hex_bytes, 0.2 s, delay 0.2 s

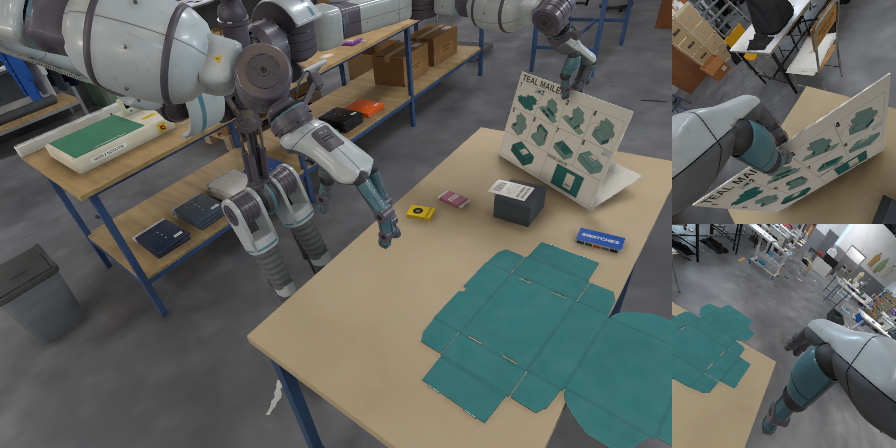R -40 415 564, 0 100 0, 74 0 -67, 119, tips 21 -14 152, 30 130 154, 6 130 155. L 611 587 1274, -18 98 -6, -93 -19 -30, 0, tips 22 -50 152, 30 -68 153, 6 -67 153. Base. Camera 1673, -10 60 80, 99 17 0

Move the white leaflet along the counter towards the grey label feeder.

80080080080080080000080080080080080080080080080080D720814798817807FFF800800800800800800800800800800800800
